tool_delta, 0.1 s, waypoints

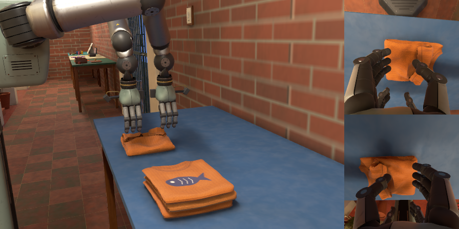R -39 335 1258, -2 100 4, 30 5 -95, 48, tips 0 -34 145, 23 32 147, 0 32 147, -23 32 147. L -170 335 1224, -2 100 6, -29 -6 95, 48, tips 0 34 145, 23 -32 147, 0 -32 147, -23 -32 147. Base. Camera 445, -1 24 97, 100 4 0

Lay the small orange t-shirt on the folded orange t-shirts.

R502512514500500500499t500500500i500500500m500499500r500500500 L500483514500501500501t500500500i500500500m500500500r500500500
